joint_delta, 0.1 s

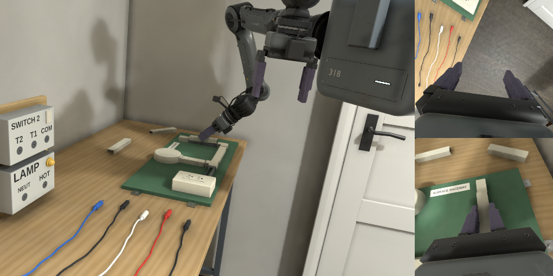R joints -3 101 -106 120 65 -36 -77, 114 -614 36, 51 -48 -71, -69 -72 0, 25. L joints 128 11 -97 120 -69 31 -91, 319 -20 334, 1 -3 -100, -91 42 -2, 94. Torso joints 577. Base. Camera 863 539 451, -53 -79 -29, -85 52 12

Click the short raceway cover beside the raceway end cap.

R501481496488526490482492 L500500500499500500499500 B500500500
